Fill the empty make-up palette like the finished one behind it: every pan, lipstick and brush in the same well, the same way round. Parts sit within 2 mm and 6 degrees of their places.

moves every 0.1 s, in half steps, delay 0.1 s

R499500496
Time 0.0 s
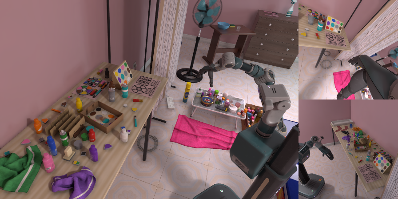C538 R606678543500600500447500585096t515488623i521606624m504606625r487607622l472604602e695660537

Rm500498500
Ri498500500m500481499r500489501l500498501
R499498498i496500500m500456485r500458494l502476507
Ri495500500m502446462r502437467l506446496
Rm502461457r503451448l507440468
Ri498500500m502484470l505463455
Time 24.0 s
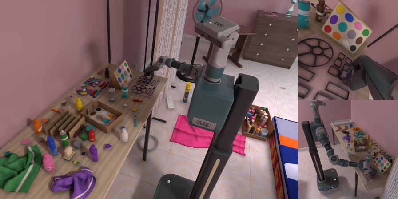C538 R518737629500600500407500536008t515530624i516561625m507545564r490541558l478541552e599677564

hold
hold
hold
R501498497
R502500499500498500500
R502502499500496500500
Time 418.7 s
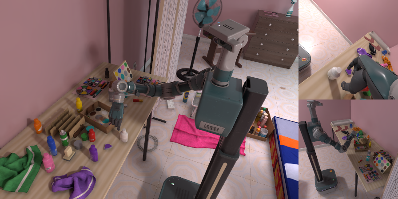C538 R475718468501600500500500400027t515518624i515576625m507544574r490540566l479539560e546691523

R455558433499448503500
R459552440501454502500
R467546452501464502500e443450422
R476542466501474502500e456452439
R485534482501484502500e471464457
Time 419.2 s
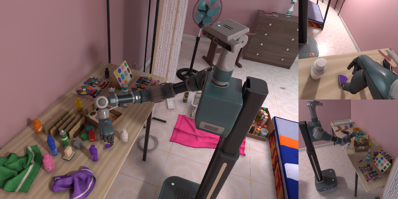C538 R464732453501600500540500408027t515518624i515576625m507544574r490540566l479539560e528681501

R495526491e482480477
R499516498
hold
R502500499500500500500
R504500499
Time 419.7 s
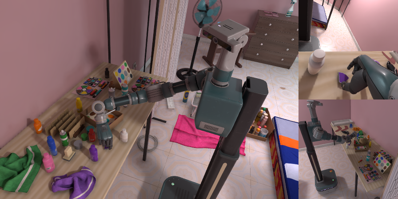C538 R463736451500600500544500410027t515518624i515576625m507544574r490540566l479539560e524676496

hold
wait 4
R503500501500498500500
R500502506500496500500
R499502509500494500500
R497502509500494500500
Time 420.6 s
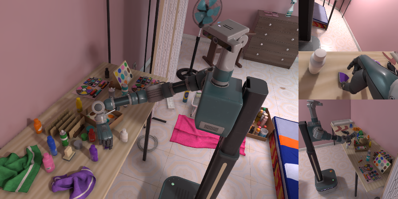C538 R463737452500600500546500411027t515518624i515576625m507544574r490540566l479539560e524676495

R498504507501494502500
R501508502e494488494
R503512501e494490496
R502510499e496490493
R504512499e497494491
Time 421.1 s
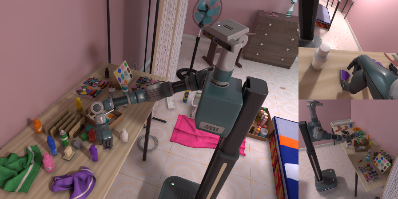C538 R462739453500600500549500413027t515518624i515576625m507544574r490540566l479539560e522673494

R504510499e494496489
R502510499e496494489
R502510499e496494487
R504510499e496494487
R504512499e496494487
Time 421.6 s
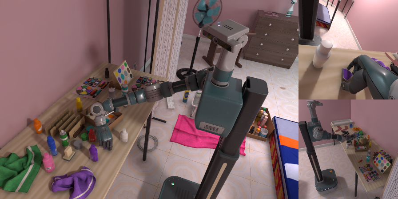C538 R462742453500600500549500413027t515518624i515576625m507544574r490540566l479539560e522673492

R502498499e499500498
Re504506499
hold
hold
hold
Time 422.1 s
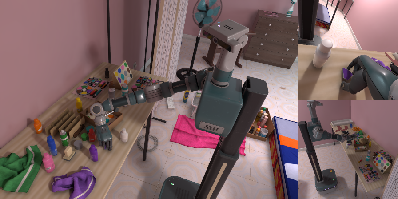C538 R462742453500600500549500413027t515517624i515576625m507544574r490540566l479539560e522673492

hold
R504498499t500505500i500496500
hold
Rt500505500i500496500
Rt500504500i500496500
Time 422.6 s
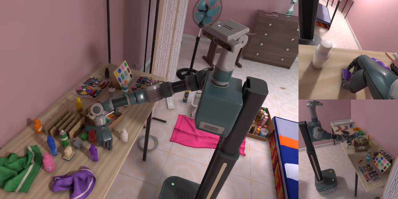C538 R462742453500600500549500413021t515522624i515572625m507544574r490540566l479539560e522673492

Rt500504500i500496500
Rt500504500i500496500
Rt500501500i500498500
Rt500505499i500494499m500500498r500500498l500500498
Rt501506498i501493498m500500497r500500497l500500497
Rt500508498i501492498m500500497
R504498499m500500497r500500497l501500497
Rm500500497r500500497
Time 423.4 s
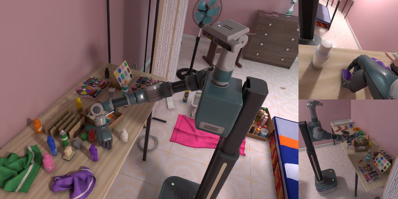C538 R462742453500600500549500413017t515525624i515569625m507544571r490540563l479539557e522673492

Rm500500497l501501498
Rt501508499m500500497r500500497l500501498
hold
Rm500500497r499501498l500501498
hold
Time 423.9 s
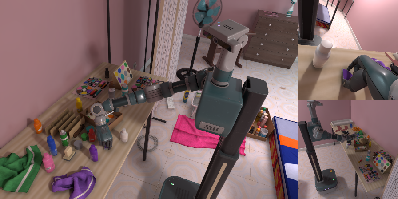C538 R462742453500600500549500413017t515525624i515569625m507544566r491540559l479540553e522673492

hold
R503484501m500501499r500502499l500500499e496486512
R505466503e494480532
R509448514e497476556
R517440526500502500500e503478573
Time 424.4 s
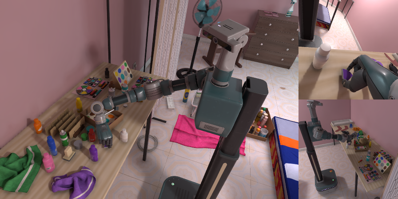C538 R462738454500600500549501413017t515525624i515569625m507545564r490542557l478541552e521671496

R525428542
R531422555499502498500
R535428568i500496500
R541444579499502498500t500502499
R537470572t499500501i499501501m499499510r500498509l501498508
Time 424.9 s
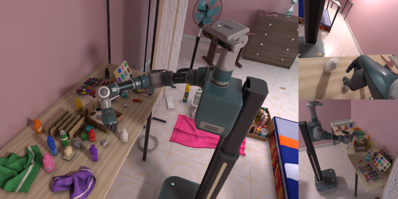C538 R469720467500600500548501412006t516532623i516562624m507545564r490543557l478541552e526666518

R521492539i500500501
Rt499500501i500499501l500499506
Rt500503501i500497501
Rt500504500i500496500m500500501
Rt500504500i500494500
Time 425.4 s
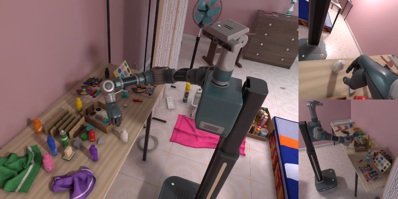C538 R472718474500600500548500412004t515534624i516561626m506544574r490541566l479539560e530666527

Rt500505500i501494500
Ri501494500
R501498497500502500500t500498500i500499500
R504490499500512500500t500491500i499510499
R507482502500528500500t500485500i499517500
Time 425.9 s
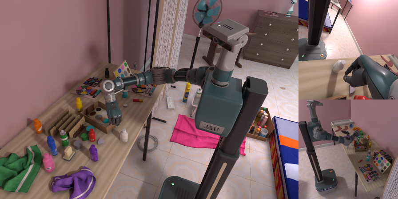C538 R472718475500600500547500411000t515537624i516554626m506543574r490541566l479539560e530666527

R511478507500548500500t500484500i499518500
R515478512501564502500
R518480517499572504500
R521482520498572507500e570500572
R524486522501574510500
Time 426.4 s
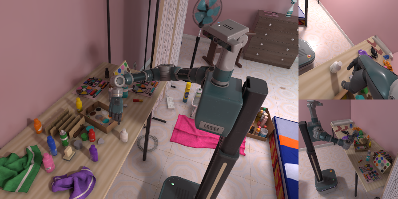C538 R475713478498600501499501400024t515520624i515574626m506543574r490541566l479539560e541667540

R527488523504574513500
R530490522506574517500
R530490522508572518500
R530492520512572517500
R525492519516574516500
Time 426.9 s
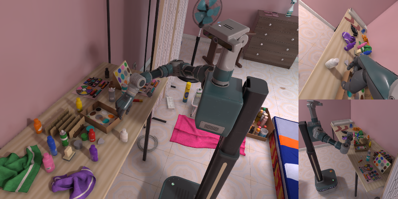C538 R482710485488599510440500420025t515519624i515574626m506543574r490541566l479539560e559666555

R522494516520574515500
R518496515519574513500
R515496512518576511500
R511498513517574507500
R507500508515560501500
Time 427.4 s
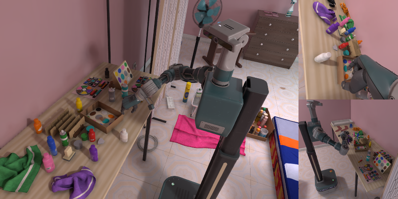C538 R487708490490594532404499473025t515519624i515574626m506543574r490541566l479539560e560671552

R504500505512542498500
R503500501508524499500
hold
hold
hold
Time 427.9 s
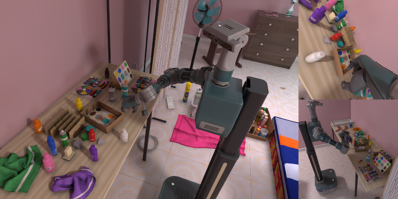C538 R488708492499592539400499499025t515519624i515574626m506543574r490541566l479539560e552676545

hold
hold
hold
R501500496
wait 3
B501503500
B505512500
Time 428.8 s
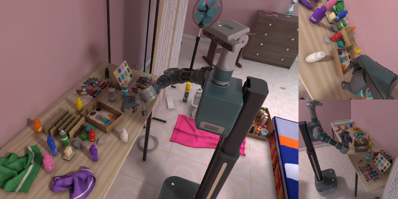C538 R488708492499592539400500499025t515519624i515574626m506543574r490541566l479539560e552676545

B512526500
B518540500
B523551500
B525556500
R502498499500500500500 B525556500
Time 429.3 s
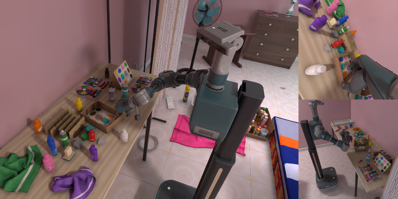C538 R477708480499592539400500499025t515519624i515574626m506543574r490541566l479539560e541676533

B522550500
B518541500
B513528500
B506513500
hold
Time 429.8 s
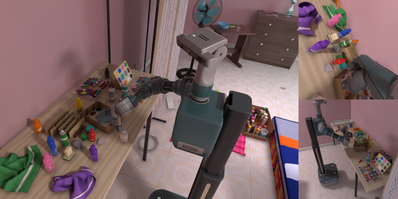C538 R459708461500592539400500499025t515519624i515574626m506543574r490541566l479539560e524676514

hold
hold
hold
hold
hold
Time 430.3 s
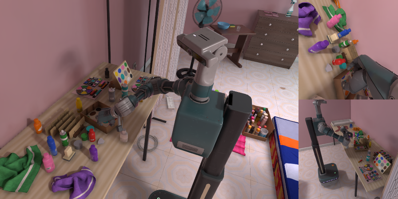C538 R459708462499592539400500499025t515519624i515574626m506543574r490541566l479539560e524676514

hold
hold
hold
Re508520491
R501498496e516546480
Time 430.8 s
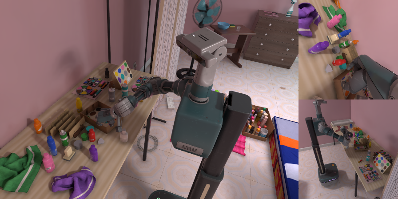C538 R459708461499592539400500499025t515519624i515574626m506543574r490541566l479539560e523676514

Re523562469
Re526564464
Re525562460
R501500497e525562456
Re521548461
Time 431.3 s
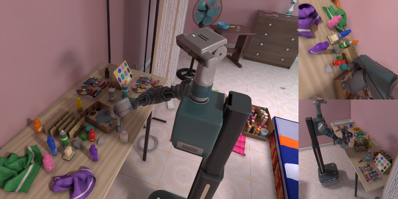C538 R459708461500592539400500499025t515519624i515574626m506543574r490541566l479539560e528689506

hold
hold
hold
R499512498
R501526497
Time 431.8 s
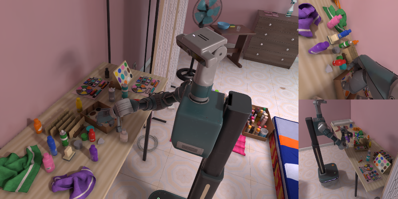C538 R459708461500592539400500499025t515519624i515574626m506543574r490541566l479539560e531696501

R501538497504502501500
R501542496508502499500
R498544494515502499500
R496546493519502500500
R490548495522502501500
